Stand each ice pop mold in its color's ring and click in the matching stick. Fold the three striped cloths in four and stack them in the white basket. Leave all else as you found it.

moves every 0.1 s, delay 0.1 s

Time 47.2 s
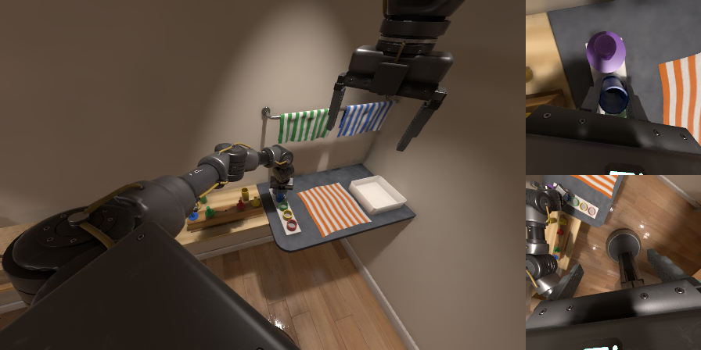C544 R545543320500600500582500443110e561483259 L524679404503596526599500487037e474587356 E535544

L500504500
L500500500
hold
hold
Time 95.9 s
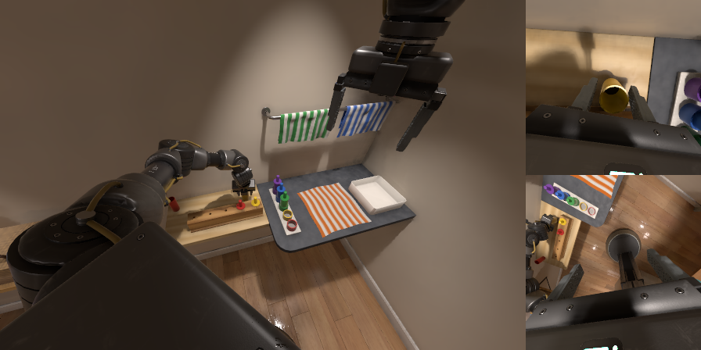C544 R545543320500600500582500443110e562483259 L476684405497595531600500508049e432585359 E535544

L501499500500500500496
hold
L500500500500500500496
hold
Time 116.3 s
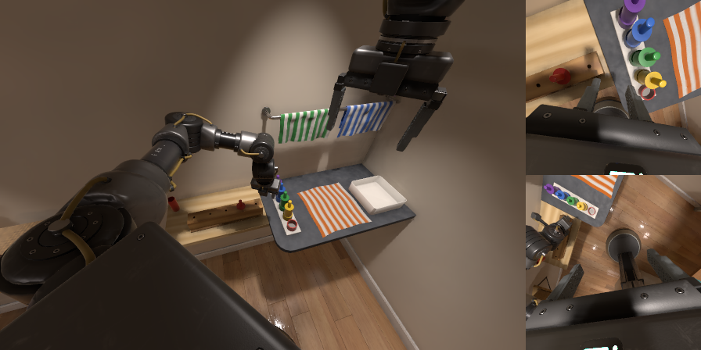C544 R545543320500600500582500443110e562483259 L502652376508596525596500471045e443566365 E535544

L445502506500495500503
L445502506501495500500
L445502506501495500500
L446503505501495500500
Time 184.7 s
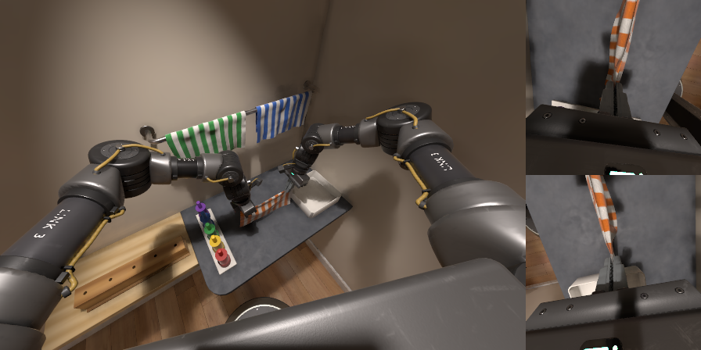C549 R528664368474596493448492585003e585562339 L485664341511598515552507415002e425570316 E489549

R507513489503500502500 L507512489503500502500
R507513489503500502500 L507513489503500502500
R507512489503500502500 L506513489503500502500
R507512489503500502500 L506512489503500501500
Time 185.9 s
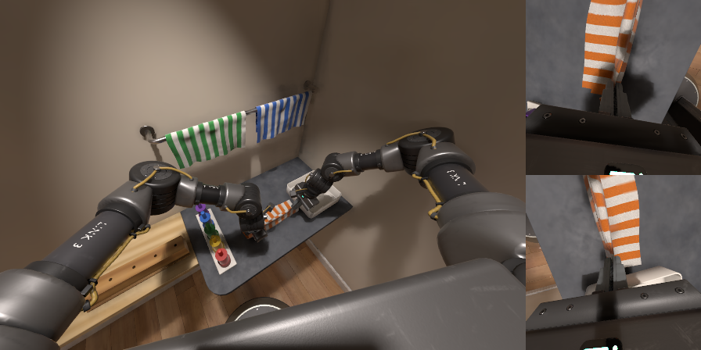C549 R536679355467594505449478583003e602573331 L493679328503596527551522417002e437582313 E489549

R507512489504500503500 L507512489504500502500
R507512489504500503500 L507512490504500502500
R507512489504500502500 L507513489504500502500e513518491
R506512489504500502500 L507513488504500503500e511522489
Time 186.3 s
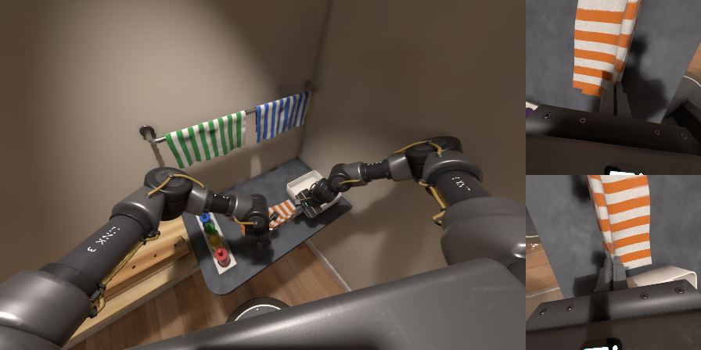C549 R539684351463593510450472582003e607577327 L496683324500595532551528418002e443586311 E489549

R506512489504500502500 L507512488504500502500e510521489
R507511489503500502500 L507511489503500502500e509520489
R506509490 L505508491e505517491
R504505493 L504505493e502513493
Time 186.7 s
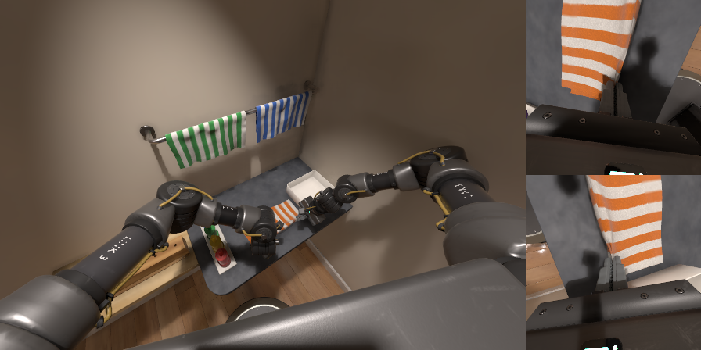C549 R541689346461591514451466580003e611581323 L499689320497593537550533420002e447595307 E489549

R502503496 L502503496
hold
hold
hold
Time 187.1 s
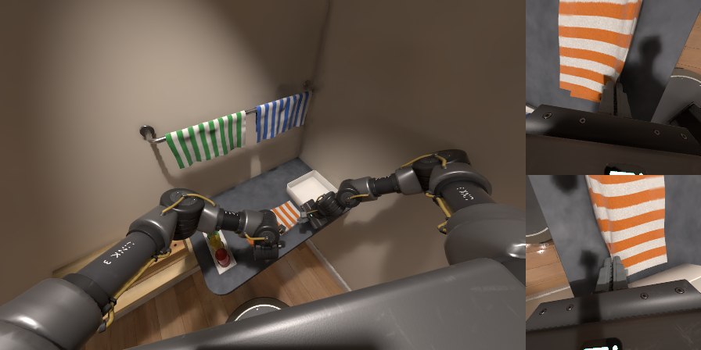C549 R543690344461591514451466580003e613582322 L500690318497593537549534420002e448598305 E489549

R500499500500500500519 L500499500500500500520
R500498500 L500498500
R500497500 L500497500
R499497500
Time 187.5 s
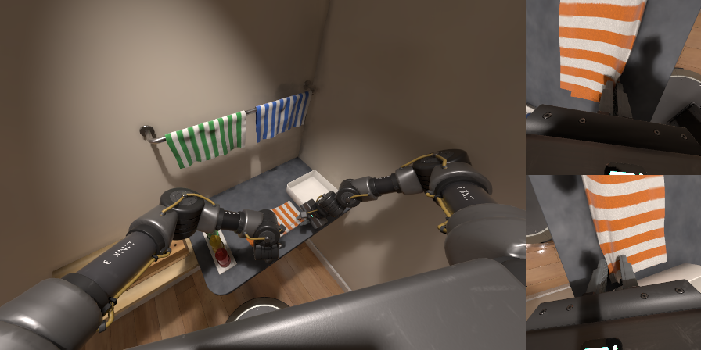C549 R543690344461591514451466580022e613582322 L500690318497593537549534420011e448598305 E489549

L500498500
R500499500
Re499497502
hold
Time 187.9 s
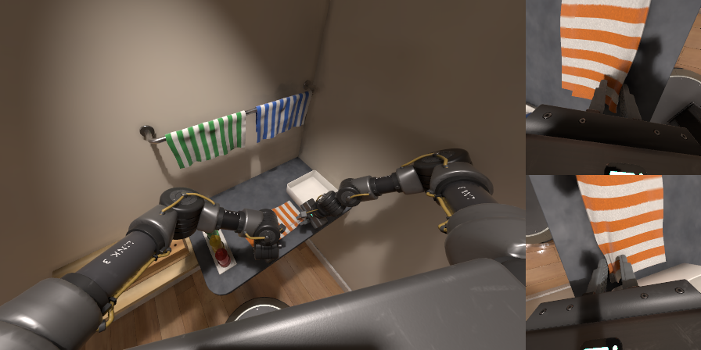C549 R542689344461591514451466580022e613581322 L500689318497593537549534420022e448598305 E489549

hold
hold
hold
R499493500498500498504 L500495499
R498486500495500497503 L500488498500500500505
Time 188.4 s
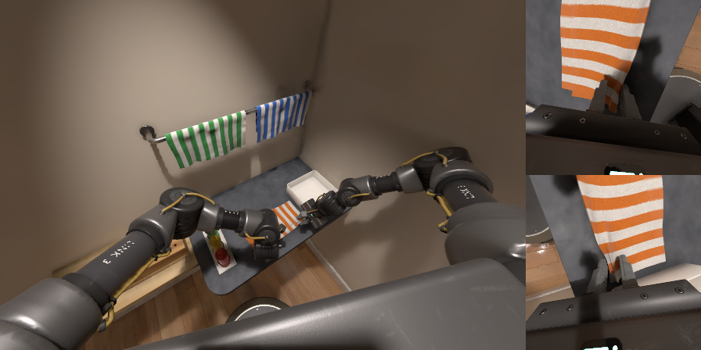C549 R543689344461591514451466580022e612581323 L500689318497593537549534420022e448597305 E489549

R495480502492502496500 L500481498
R494480502491504495500 L499477499
R492482503493508495500 L498474501500500499500e501480509
R491486504494511496504 L496474503499500499500e499471513
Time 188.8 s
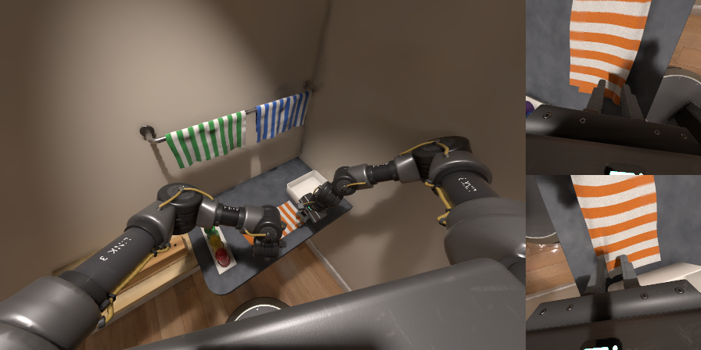C549 R541681345466594506452477585025e610575326 L500681317497593537549534420027e448595307 E489549

R491490505495513497500 L495475505498500499500e499467514
R490490505496514497507 L494475505498500499500e498466513
R490491505496514497500 L494475504498500499500e498465512
R489490505496514497500 L494474505498500499500e497464511
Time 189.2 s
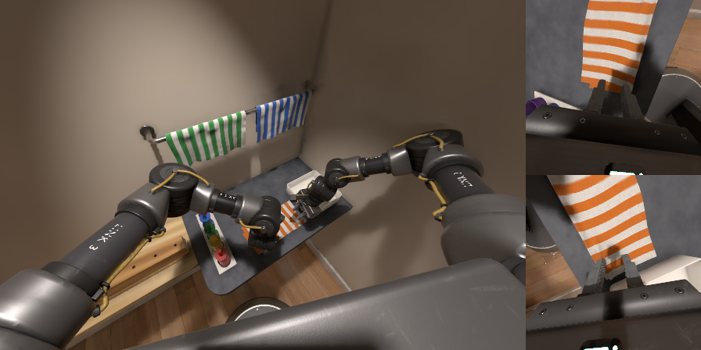C549 R537677347472596506468485593032e605573330 L498671319499593536550531419027e447583312 E489549

R489490505496514497500 L494475505498500499500e497463510
R490490505496514497504 L493475505498500499505e496464508
R490491505496514497500 L493475504e493468507
R490491505496514497500 L494475505498500499500
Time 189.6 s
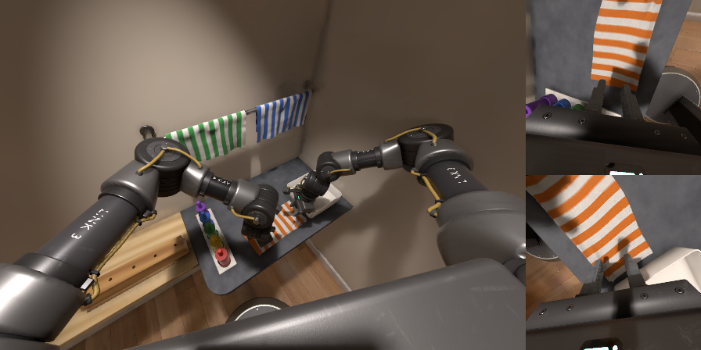C549 R533673349476597505486491599036e600571333 L496661321500594533550529419027e446568316 E489549

R489490505496514497500 L493475505
R490490504496514497504 L491476505499500499500e487475504
R489491503496513498500 L489477505500500498500e486474502
R490492502496514498500 L487478506502501498500e483476502
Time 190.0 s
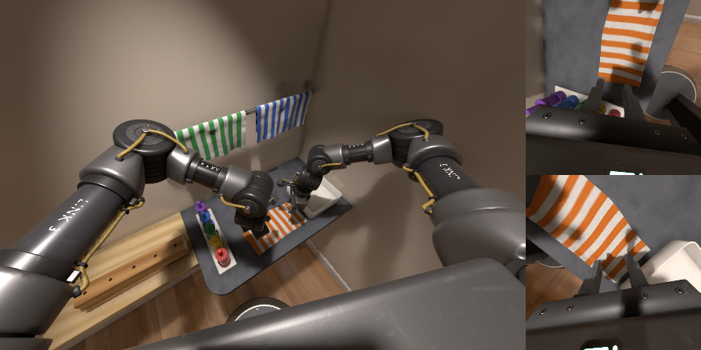C549 R529670351481598504505497600040e594569335 L493651323502595532551527418032e442559317 E489549

R491494501497514499500 L487478506504501498500e486475501
R491495499499515499503 L485479506504501499505e489472500
R491495497500514500500 L484478507504501499500e486473499
R491496496500514500500 L484479506504502498504e480477498
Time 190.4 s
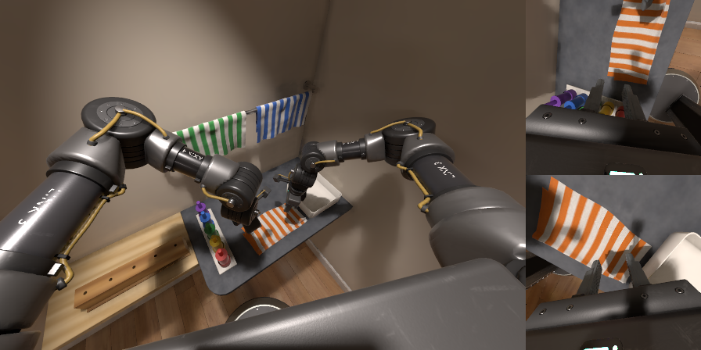C549 R525668351483599504525500597043e590569337 L487643325504593536550530419033e436548318 E489549

R492498496500515500500 L484480506504502498500
R491497496500515500500 L483480506504501498500
R491497496500515500500 L484480506504501498500
R492497496500514500503 L484479506504501498503
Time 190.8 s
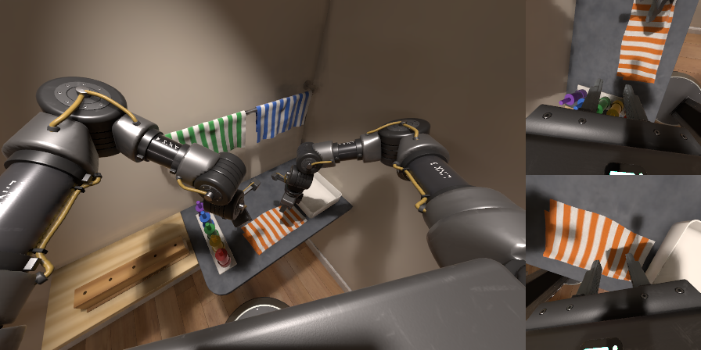C549 R522666350484598508544500590043e587570337 L481634328507591541550533420036e428540317 E489549

R492497496500514500500e489498503 L484479506504502498500
R493497496500514500504e488498503 L484480506505501498505
R492497496500515500500 L483480506505501499500
R491497496500515500500 L483479507504501499500
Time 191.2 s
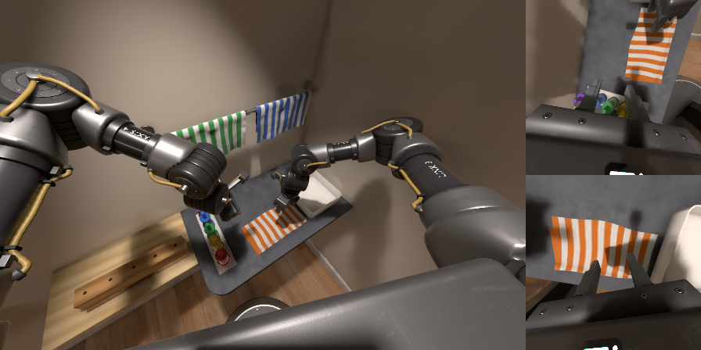C549 R519665348486599511561500579047e584569339 L474626330511588547549536421041e418534315 E489549

R492497496500515500500 L484479507504502498500
R492497495500515500503 L484479506504502498503
R492497495500514500500 L484480505504501498500
R492497496500514500500 L485480506504501498500
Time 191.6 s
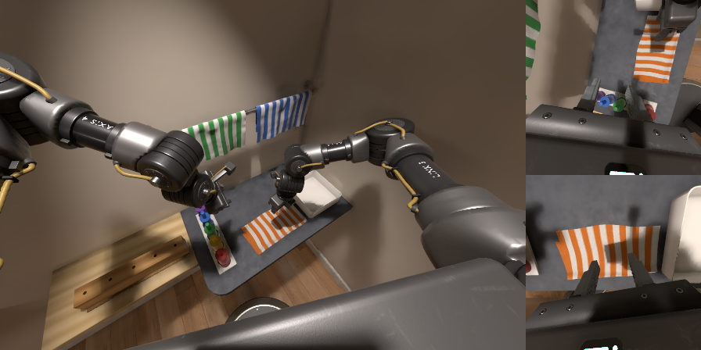C549 R516664346489598513576500565050e580570339 L468618333514585551548540422044e408529311 E489549

R494498497500512500500 L488484505504501499500
R495499498500508500500 L491489504503501499500
R498499499500504500500 L495494502
hold
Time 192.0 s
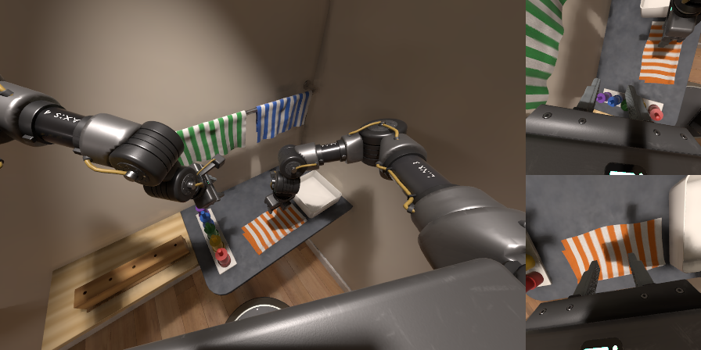C549 R513663345491598515585500553050e576571340 L463612335516582555548542423044e400526308 E489549

hold
hold
R500505495500499500508
R499511489500498500522
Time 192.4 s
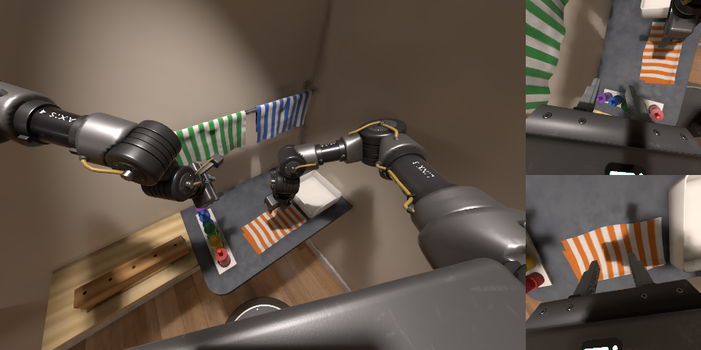C549 R513663345491598515585500553050e575571340 L463612335516582555548542423044e398526307 E489549

R498518482500496500500
R498522479500495500535
R498525476500495500500
R498524476500495500520e494518495
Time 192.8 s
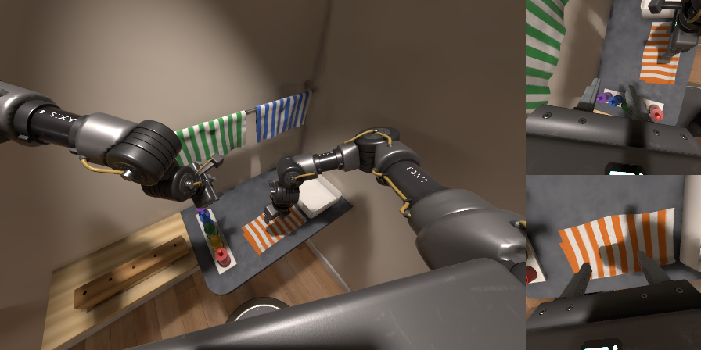C549 R513670338490599514582500557085e575576339 L463612335516582555548542423044e399526307 E489549

R498524477501495500500e494517495
R498525478501495500505
R498527482500496500500
R499528488
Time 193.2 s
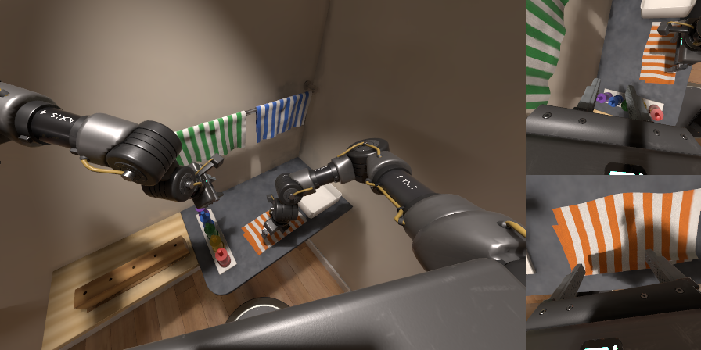C549 R512681329489598514578500563104e573584337 L463612335516582555548542423044e399526307 E489549

R500524494500499500500
R501518497
R500509500
hold
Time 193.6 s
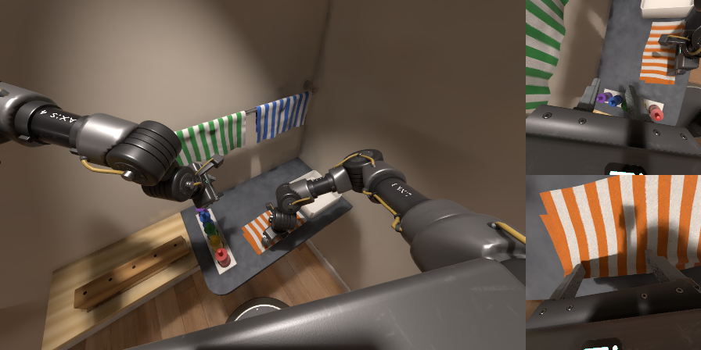C549 R511689327489598514577500564104e572591333 L463612335516582555548542423044e398526307 E489549

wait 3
R500500500
R500501500
R500502500
R500503499
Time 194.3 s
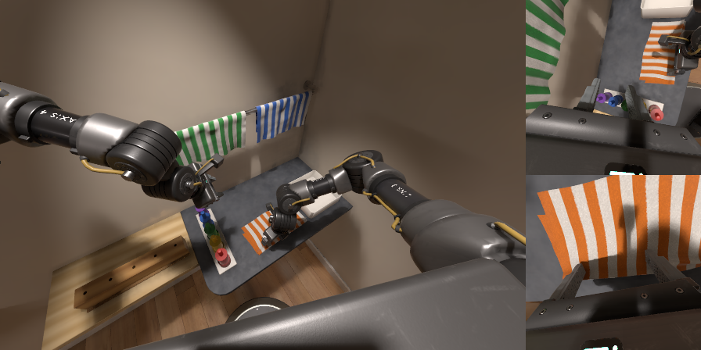C549 R511690327489598514577500564104e572592333 L463612335516582555548542423044e399526307 E489549

R500503499
R500503500
R500503500
R500503500
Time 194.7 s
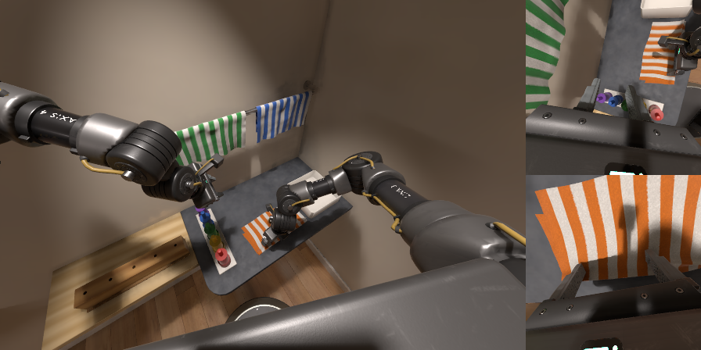C549 R511691327489598514577500564104e572593333 L463612335516582555548542423044e399526307 E489549

R500503499
R500502500
R500502500
R500503500
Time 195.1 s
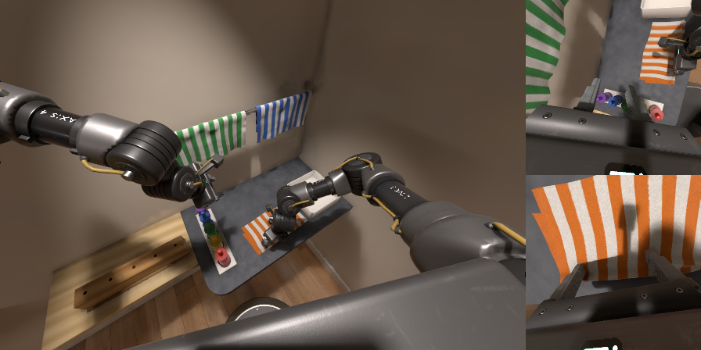C549 R511692327489598514577500564104e572593333 L463612335516582555548542423044e399526307 E489549

hold
R500500500
hold
hold
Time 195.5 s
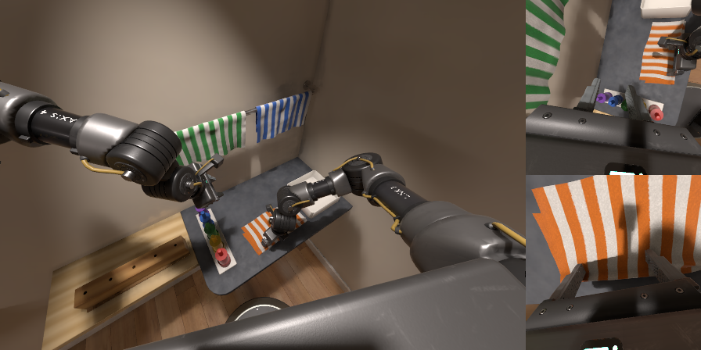C549 R511692327489598514577500564104e572594333 L463612335516582555548542423044e398526307 E489549

hold
R500500500500500500500
hold
R501500499
R502500497
R504500494
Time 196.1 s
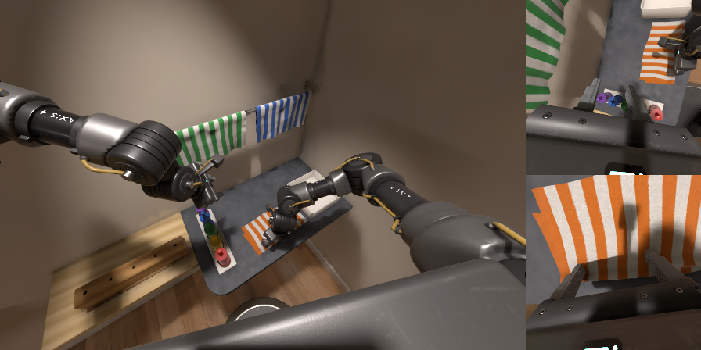C549 R512692327489598513577500564104e572594332 L463612335516582555548542423044e399526307 E489549

R504500493
R504501493
R504501494
R504501493
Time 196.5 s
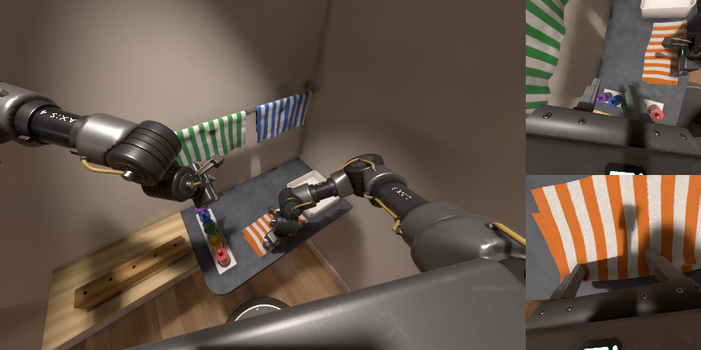C549 R513692324489598514577500564104e573594332 L463612335516582555548542423044e398526307 E489549

R504501493
R504501494
hold
hold
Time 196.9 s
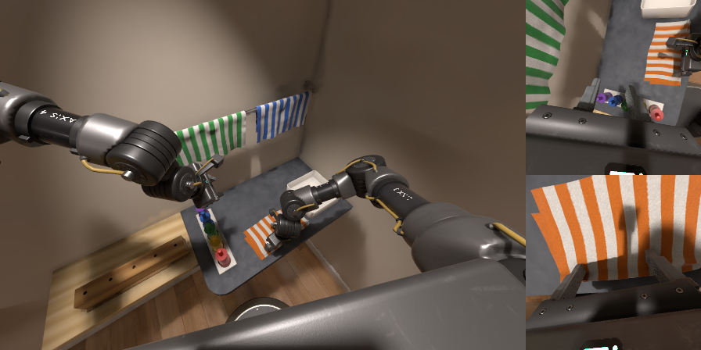C549 R514692322489598514577500564104e575595331 L463612335516582555548542423044e399526307 E489549

hold
R500496500
R500492500500500500497
R501487502
R502487505500500500483
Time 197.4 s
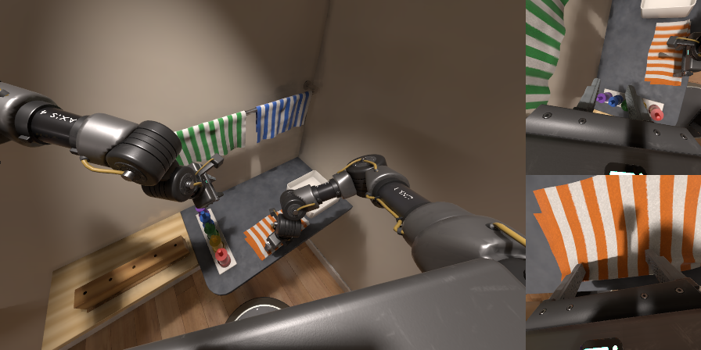C549 R515691322489598513577500564104e575594332 L463612335516582555548542423044e399526307 E489549

R503490511500501500500
R505495515499503500487
R506498519499504500500
R506499520500503500486e504492503
